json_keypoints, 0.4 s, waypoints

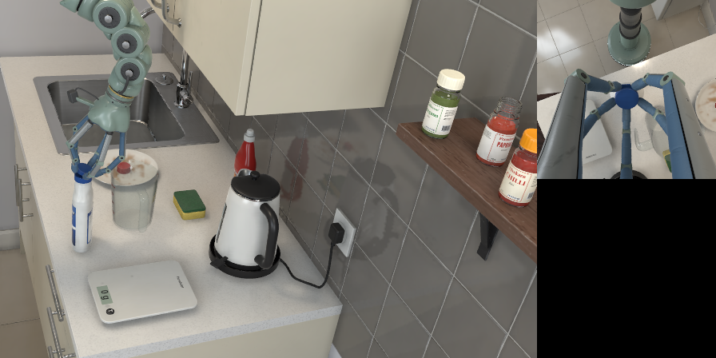R 411 -180 220, -32 12 -94, 92 28 -28, 34, tips 0 -23 190, 23 -7 191, 14 19 191, -14 19 191, -22 -7 191. Camera 131 -1548 1100, 41 74 -52, 91 -40 15
{"arm": {"points": [449.2, -193.8, 332.3, 385.6, -187.4, 227.2, 435.5, -172.2, 211.9], "thumb": [0.0, -23.2, 190.3], "index": [22.7, -7.4, 191.1], "middle": [14.0, 19.3, 191.2], "ring": [-13.6, 18.7, 190.8], "little": [-21.6, -7.0, 190.7]}}

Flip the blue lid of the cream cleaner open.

{"arm": {"points": [449.4, -194.1, 333.3, 384.4, -188.2, 228.5, 437.6, -172.0, 212.5], "thumb": [0.0, -25.5, 190.5], "index": [24.0, -7.5, 191.2], "middle": [15.0, 20.9, 191.4], "ring": [-14.3, 20.0, 190.9], "little": [-23.7, -7.7, 190.9]}}
